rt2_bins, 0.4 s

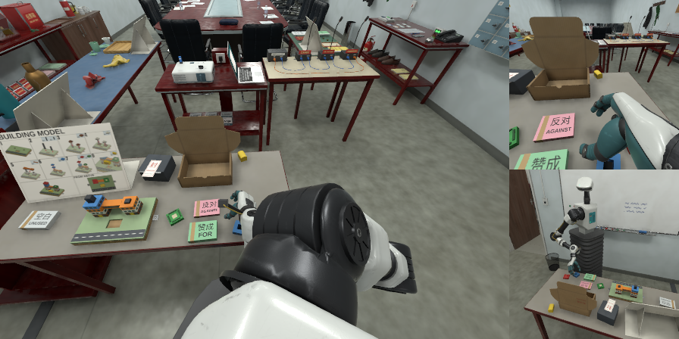R 268 -379 94, 59 6 -80, 15 -99 4, 63, tips 15 8 124, 24 86 125, 7 85 125, -10 40 66, -22 39 59. Base. Head -65 48. Camera 25 -73 730, 29 -60 -74, -90 -43 0

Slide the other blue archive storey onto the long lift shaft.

0 112 133 120 129 130 132 88 128 128 128 128 128 128 128 128 128 128 128 128 128 128 128 128 128 128 128 128
